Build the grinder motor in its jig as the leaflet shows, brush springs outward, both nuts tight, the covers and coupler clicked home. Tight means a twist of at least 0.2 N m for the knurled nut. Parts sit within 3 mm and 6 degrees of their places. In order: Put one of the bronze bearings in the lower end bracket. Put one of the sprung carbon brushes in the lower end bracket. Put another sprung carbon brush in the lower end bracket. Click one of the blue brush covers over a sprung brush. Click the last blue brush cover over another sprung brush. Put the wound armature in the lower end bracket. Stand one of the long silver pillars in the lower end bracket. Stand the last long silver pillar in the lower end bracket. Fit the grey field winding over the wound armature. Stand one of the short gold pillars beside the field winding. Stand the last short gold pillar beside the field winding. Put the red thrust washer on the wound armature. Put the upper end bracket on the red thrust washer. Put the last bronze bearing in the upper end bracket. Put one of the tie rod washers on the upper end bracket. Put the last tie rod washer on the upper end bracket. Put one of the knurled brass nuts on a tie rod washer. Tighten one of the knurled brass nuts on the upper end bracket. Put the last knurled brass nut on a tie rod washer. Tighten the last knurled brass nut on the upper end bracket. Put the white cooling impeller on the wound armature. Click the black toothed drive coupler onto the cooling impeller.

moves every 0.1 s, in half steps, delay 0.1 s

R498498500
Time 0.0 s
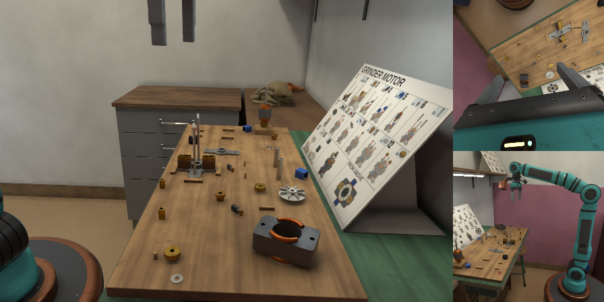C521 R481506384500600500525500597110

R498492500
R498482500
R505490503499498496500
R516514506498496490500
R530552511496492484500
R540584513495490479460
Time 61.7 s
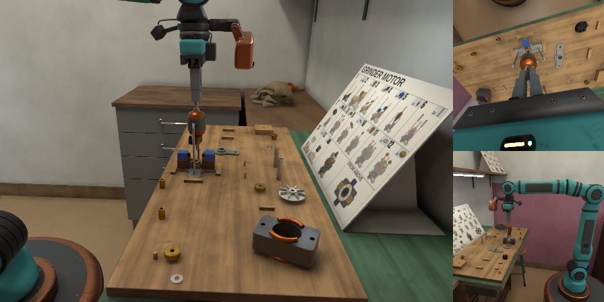C521 R485541426502600500504500600008

R498514500
R498504500
hold
hold
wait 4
R496502498500498502500
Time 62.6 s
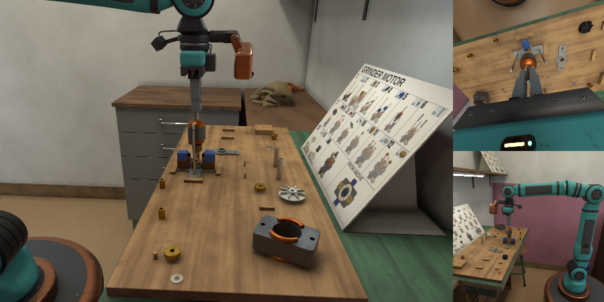C521 R485545426502600500504500600008

R496510498
R496512500
R498508500
hold
hold
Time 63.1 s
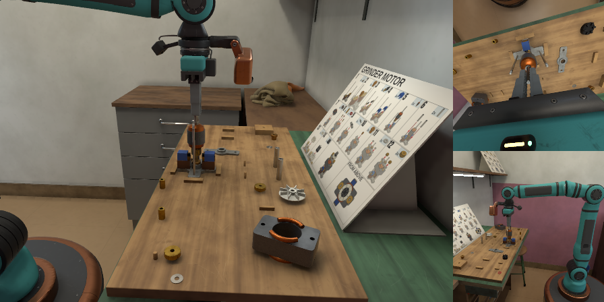C521 R485547426501600500503500600008

hold
R498502500
R498510500
R498514500
R498510498
hold
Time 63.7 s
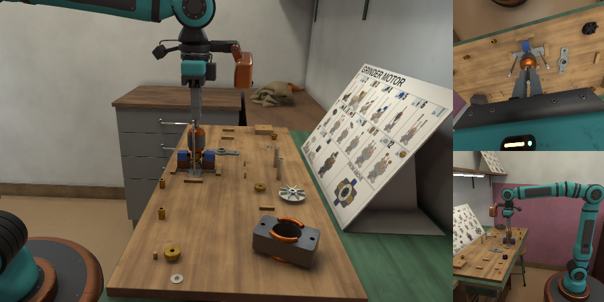C521 R485550426501600500503500600008

hold
hold
R498498500500500500510
R498498500500500500507
hold
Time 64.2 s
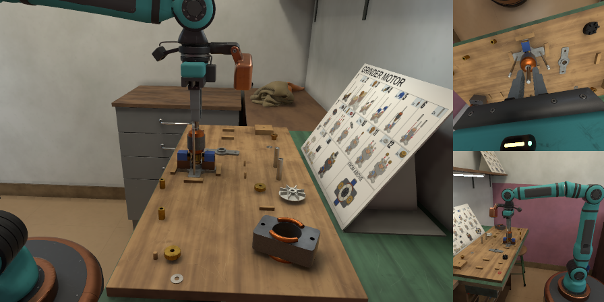C521 R485550426501600500503500600018

hold
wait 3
R496482500
R496464500
R498440500
R500430498
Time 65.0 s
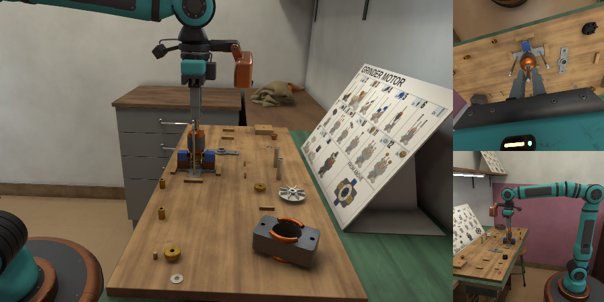C521 R485548426501600500503500600015

R506436498500498500500
R514456496500494500500
R538486491500484500500
R566508485500474500500
R588528481500468500500
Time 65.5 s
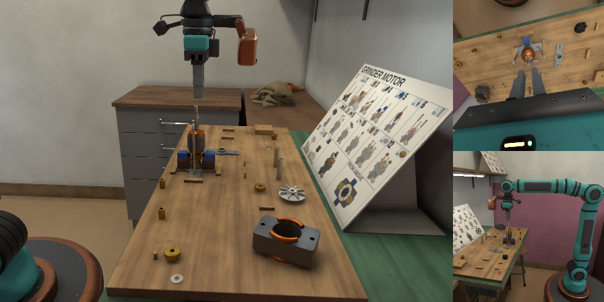C521 R488537425501600500499500600015

R597536480500464500512
R599542479500462500500
R597546480500460500500
R597550479500460500500
R596552478500462500500
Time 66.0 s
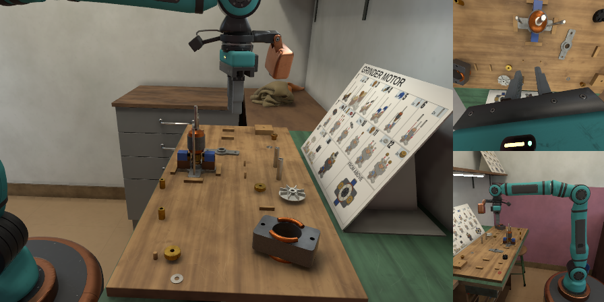C521 R509545421500600500471500596027

R595556479501462498500
R589558480501464498500
R573560483501468498500
R556556487500474500500
R534544491498482499500
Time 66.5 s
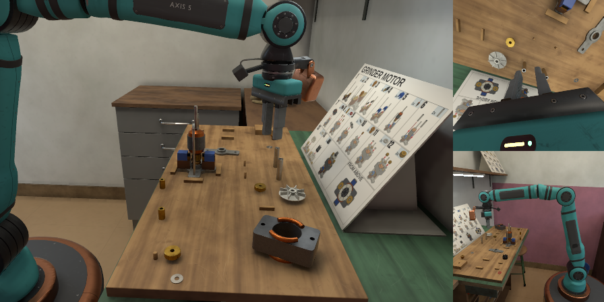C521 R530558417500600501445499584027

R516532494
hold
R498506499
hold
hold
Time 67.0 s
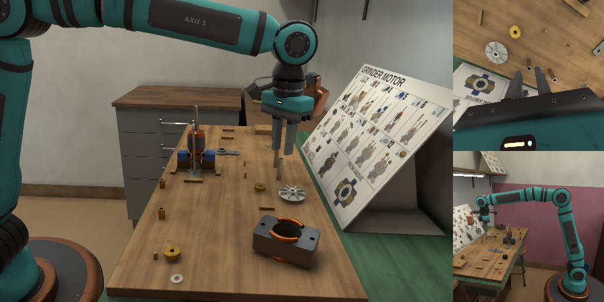C521 R535565416500600500439500579027

hold
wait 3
R498506499
R497514500
R497524500
R497524500
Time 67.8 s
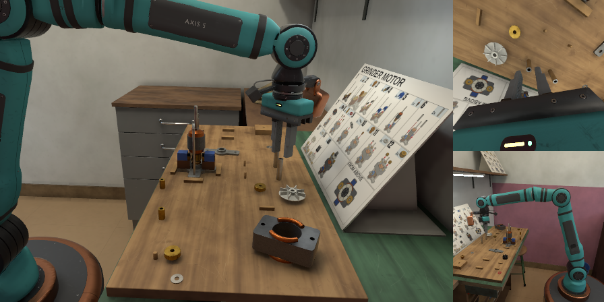C521 R535568416500600500439500579027

R498518499
R498512499
R497506498
hold
hold
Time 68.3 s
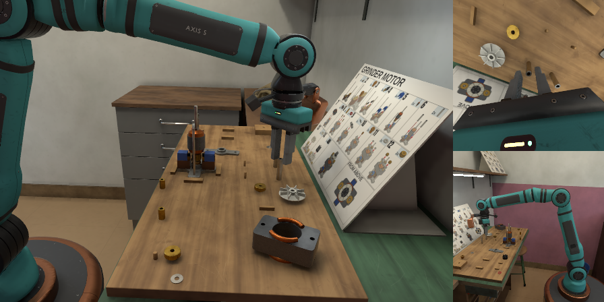C521 R535572416500600500439500579027

R498498499
R498498499500500500473
hold
hold
hold
hold
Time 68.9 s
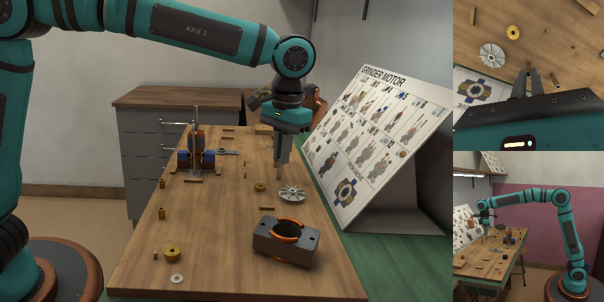C521 R535572416500600500439500579011

hold
R498490499
R498482499
R498470499
R497458500
R492440501500496500500
R484426505500492500500
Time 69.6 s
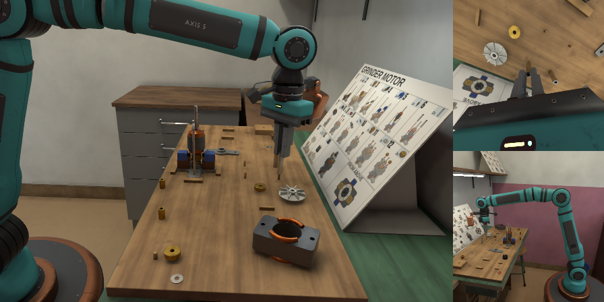C521 R535566416500600500439500579011

R458418515500486500500
R432420527500478500500
R411424535501474498500
R400430539501470501500
R397438538501470501500
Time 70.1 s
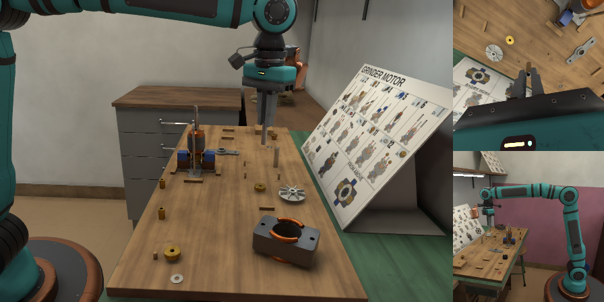C521 R522550421501600500428501569011

R395442539501470501500
R392446543500470500500
R394450542500470500500
R397456541500470500500
R404464535501474502500
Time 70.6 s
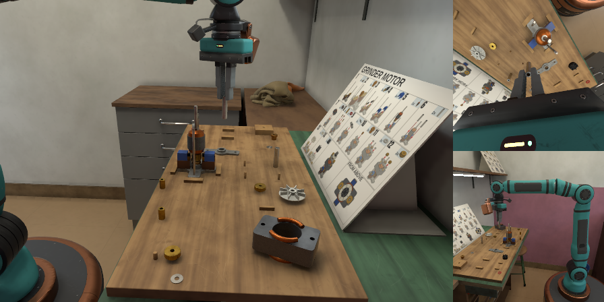C521 R499538430501600500414501550011

R422474529501478502500
R441486520501484502500
R466502513
R483512505500496500500
hold
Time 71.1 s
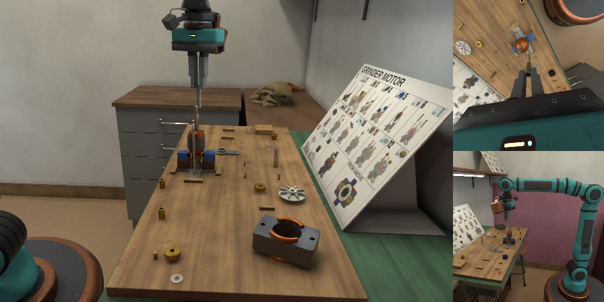C521 R485535436500600500408500538011

R497504499
hold
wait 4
R497504499
R497512499
R497514499
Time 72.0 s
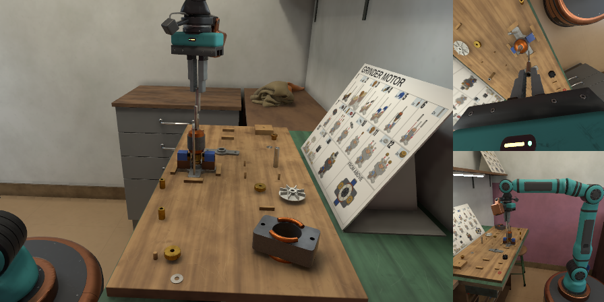C521 R485537436500600500407500538011

R497510499
R497504499
hold
hold
hold
R497512499
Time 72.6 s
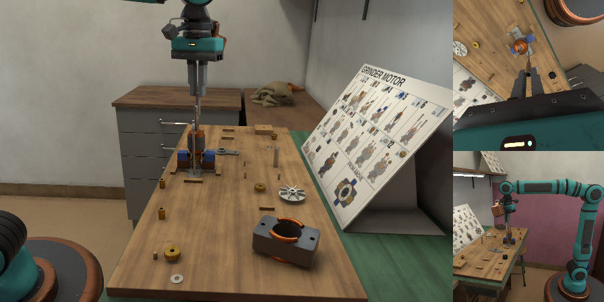C521 R485539436500600500407500538011

R497526499
R498544501
R498554501
R497560499
R497562499
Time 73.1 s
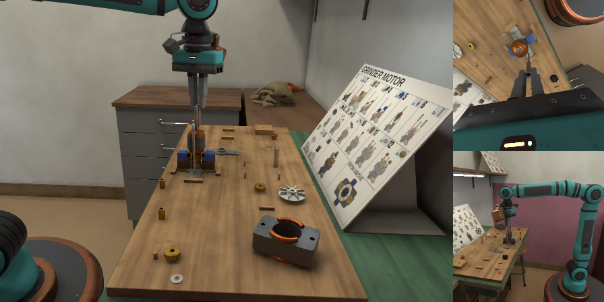C521 R485547436500600500407500538011

R497562499499500498500
R497562499
R497560499
R497556499
R499550498
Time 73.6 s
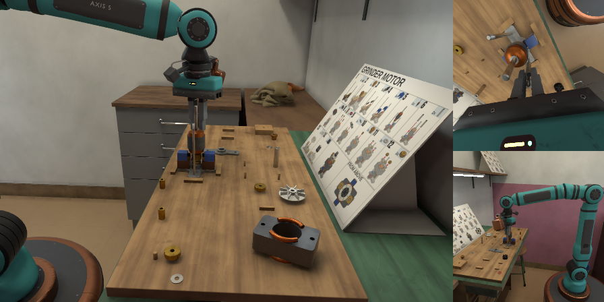C521 R485561436501600499407501538011

R499540498
R497528499
R497518499
hold
hold
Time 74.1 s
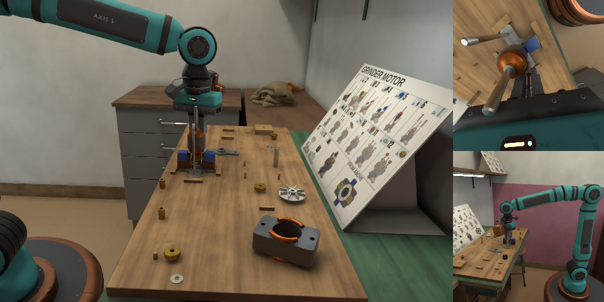C521 R485569436501600499407501538011

hold
R497498499500500500510
R497498499500500500508
hold
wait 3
R497480499
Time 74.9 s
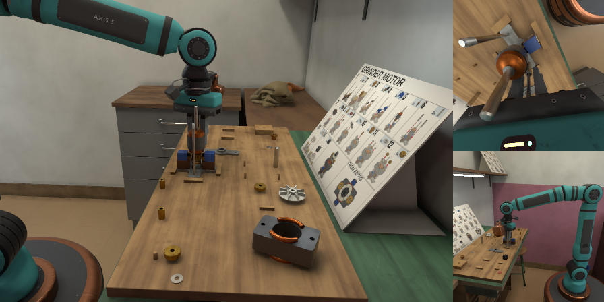C521 R485570436501600499407501538019

R497458499
R500422500
R500396500
R500376500500504500500
R504370498500508500500
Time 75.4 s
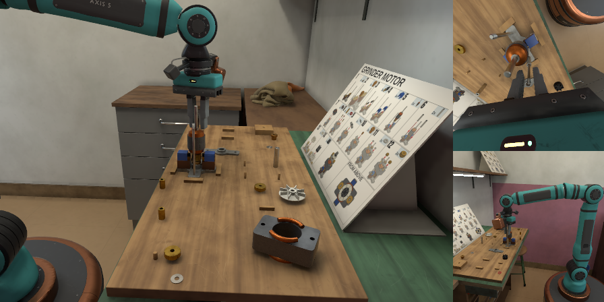C521 R485556436501600499407501538019

R527382497500516500500
R553406497501524502500
R583452495501532502500
R600494494500538500508
R608532495500540500500
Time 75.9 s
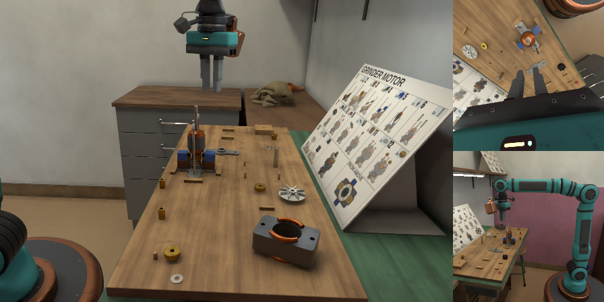C521 R496536435500600500415500552019

R608552496500540500500
R604566494500538500500
R600572493502538499500
R593578493501536499500
R589578494501536499500
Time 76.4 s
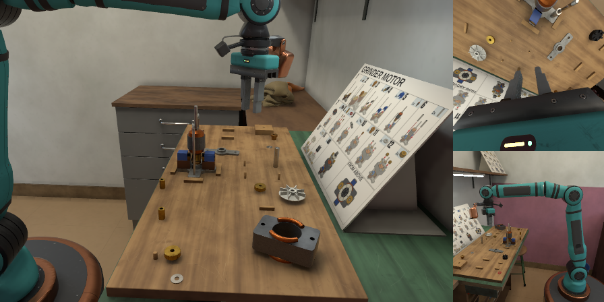C521 R520549434499600500435499576027

R576574495498532499500
R562566496500526497500
R541550495499516497500
R523534497501510498500
hold
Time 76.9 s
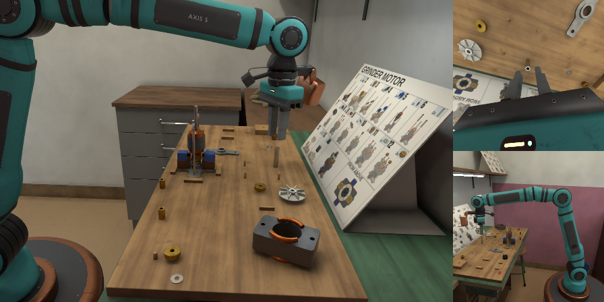C521 R535564433500600500452500588027

R501506498
hold
hold
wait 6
R498506499
R498514499
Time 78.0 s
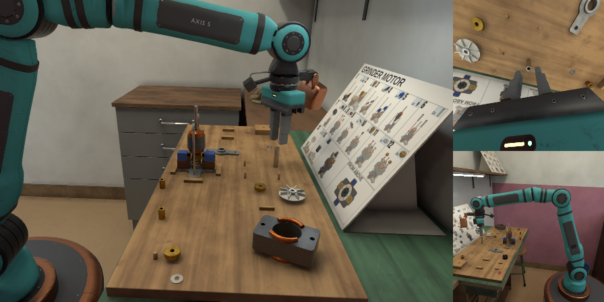C521 R535566433500600500453500588027

R498522499
R496524498
R498518499
R498512499
R498506499
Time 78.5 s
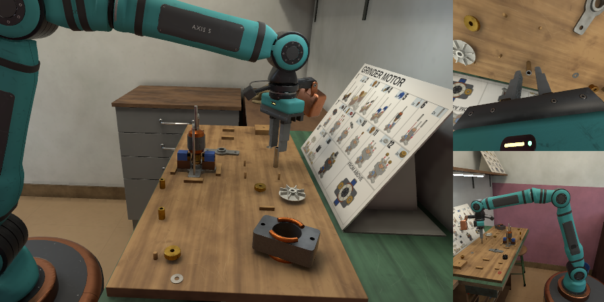C521 R535571433500600500453500588027

hold
hold
R498498499500500500473
hold
hold
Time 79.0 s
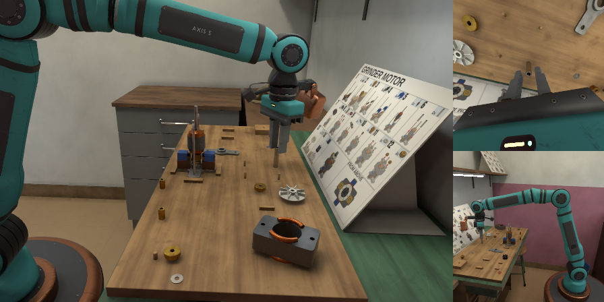C521 R535572433500600500453500588015

hold
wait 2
R496490498
R496482498
R496468498
R496454498500502500500
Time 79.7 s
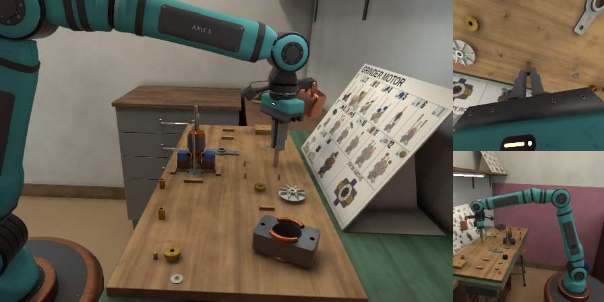C521 R535570433500600500453500588011

R490436497500510500500
R480422494500524500500
R458420485500546500500
R438426478500564500500
R421436471500576500500
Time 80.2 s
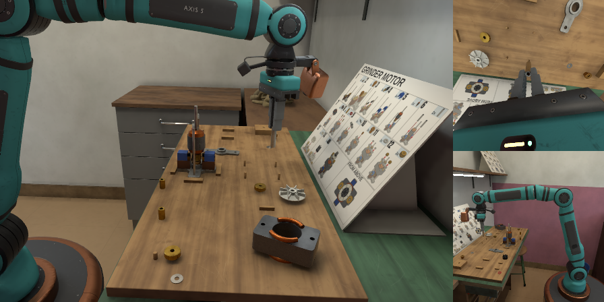C521 R531556432500600500470500595011

R415442470500580500500
R415446469500582500500
R414450470500582500500
R413452467498582500500
R411456468498582501500
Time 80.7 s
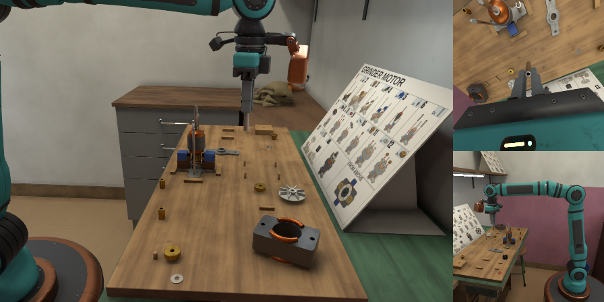C521 R513544426501600501532499595011

R411458468500582500500
R411462470500582500500
R414464470500580500500
R418470471499574501500
R430478476499562502500
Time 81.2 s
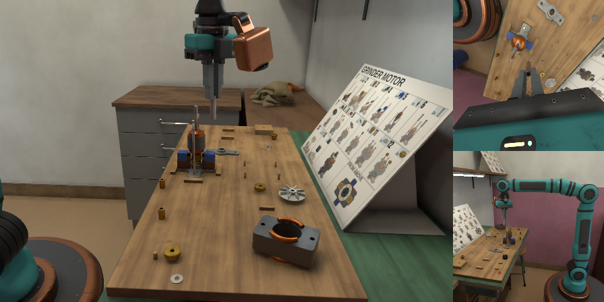C521 R493536419501600500582499557011

R446488481499548502500
R468502489500530500500
R485512494
R496512499
hold
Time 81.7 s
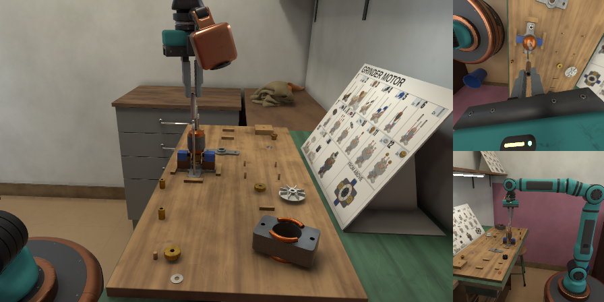C521 R485535415501600500595499531011

R497500501
hold
hold
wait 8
R498506499
R498512499502500501500
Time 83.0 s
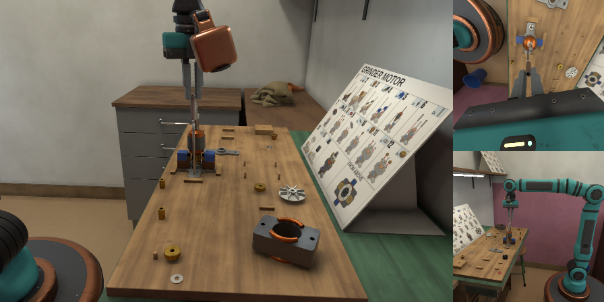C521 R485536416501600500595499531011

R498514499
R498510499
hold
hold
hold
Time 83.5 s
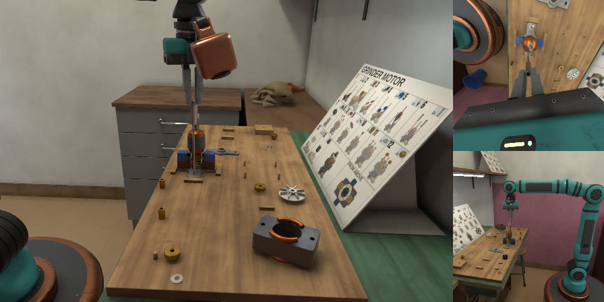C521 R485539416500600501595499531011

R497512501
R497526501
R498544499
R498554499
R498560499
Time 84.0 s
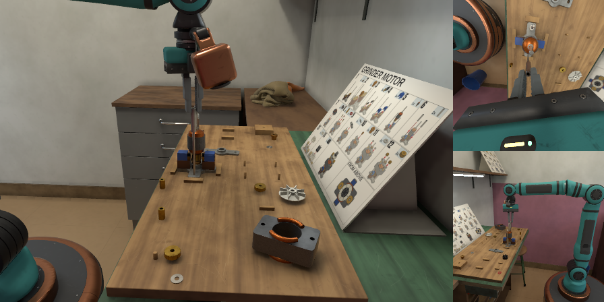C521 R485544416500600501595499531011

R498562499
R496562499
R498562499
R498562499
R498558499
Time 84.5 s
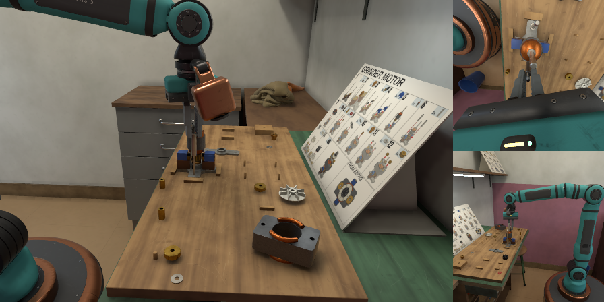C521 R485559416500600501595499531011

R498550499
R498540499
R498526499
R498516499
R498506499
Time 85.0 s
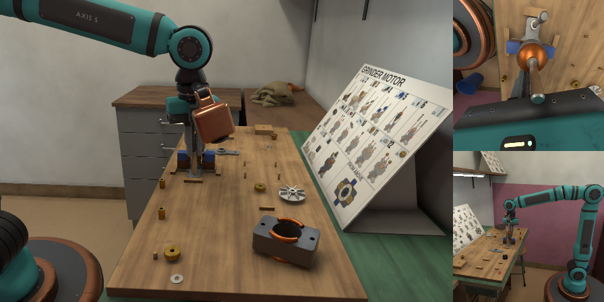C521 R485569416500600501595499531011

hold
hold
R498498499500500500510
R498498499500500500508
hold
hold
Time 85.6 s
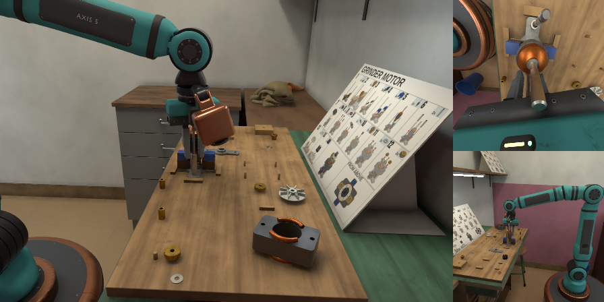C521 R485570415500600501595499531019

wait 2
R497482501
R497462501
R497428501
R498402499
R499384497500502500500
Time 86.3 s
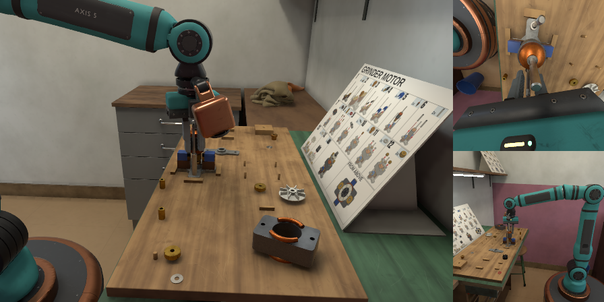C521 R484564416500600501595499531019

R503384490500506500500
R521402467499514502500
R539428441499522502500
R557458417499528502500
R564482403500532500540
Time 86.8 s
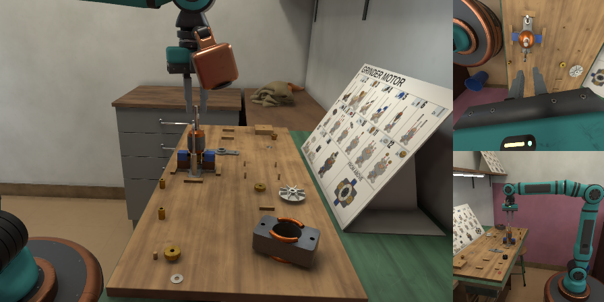C521 R488541411500600500597500524019

R568500397500532500540
R568510395500532500540
R568518396498532500540
R567526397498534500540
R566534400498534500540
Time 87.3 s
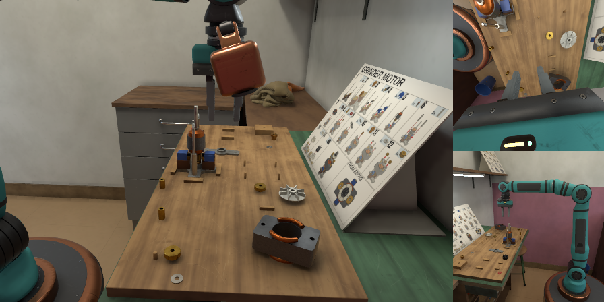C521 R503541389500600501600500500046

R565540400498534498540
R564544402498532498528
R561550405498532498500
R560560409500530500500
R555568417500528500500
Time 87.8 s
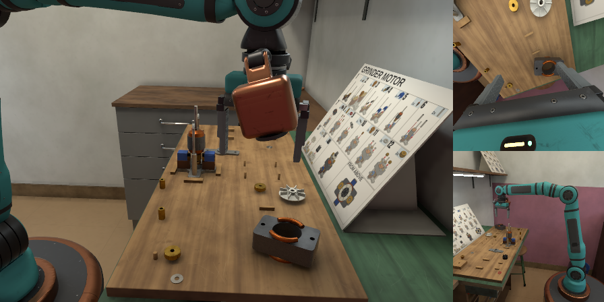C521 R518550366500600500597500474110

R543570436500524500500
R528566454497520499500
R515552474497512499500
R506536489
R501518497500502500500
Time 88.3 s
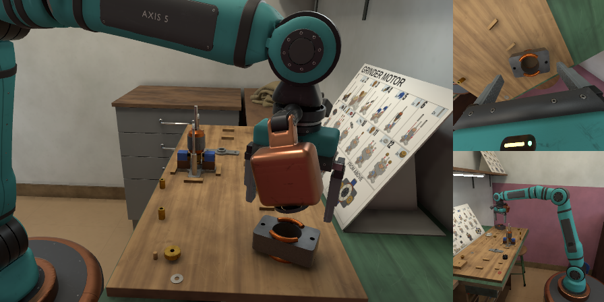C521 R527565353500600500591500458110

R498506501500502500500
hold
hold
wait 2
R499498503
hold
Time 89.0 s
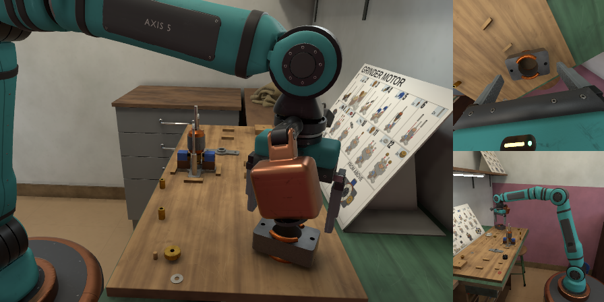C521 R527568352500600500590500456110

hold
hold
R499508503
R499522503
R499532503
R499534503
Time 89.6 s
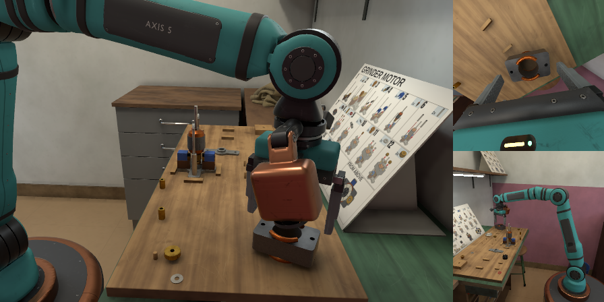C521 R527569353500600500590500456110

R498526501
R498518501
R498510501
R498504501
hold
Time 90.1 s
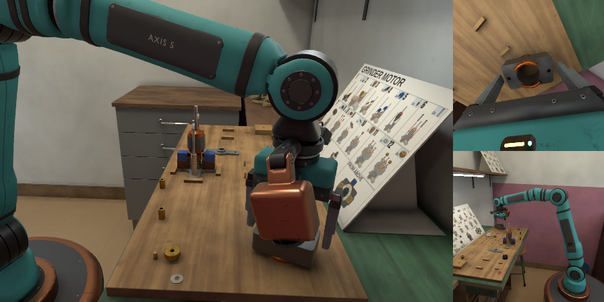C521 R528575353500600500590500456110

hold
R498498501500500500473
hold
hold
hold
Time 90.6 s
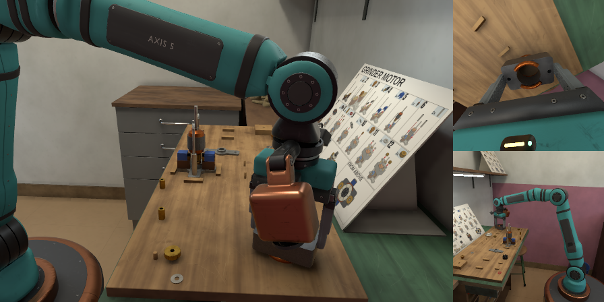C521 R528576353500600500590500456096

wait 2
R498488501
R497476504500496500500
R494456510500488500500
R487438519499478498500
R480426533499468498500
R472426544499462498500
